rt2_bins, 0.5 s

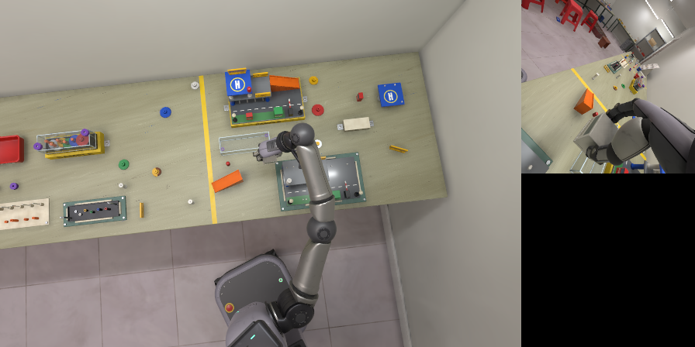R 545 -310 177, 0 0 -100, 34 94 0, 41, tips 13 10 105, 19 63 105, 5 63 105, -9 36 47. Base. Camera 338 -179 1319, 15 -7 -99, -46 -89 0

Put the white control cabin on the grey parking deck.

0 128 128 128 128 128 128 171 127 128 127 128 128 128 128 128 128 128 129 127 91 82 128
